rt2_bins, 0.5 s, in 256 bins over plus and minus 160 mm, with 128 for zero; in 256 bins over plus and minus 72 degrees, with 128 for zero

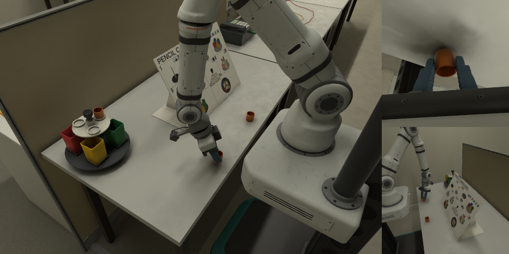R 286 117 32, -30 -28 -91, 67 -74 0, 31. Base. Camera -9 670 703, 44 -61 -66, -81 -58 -1

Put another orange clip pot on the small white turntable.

0 180 166 174 127 128 104 193 128 128 128
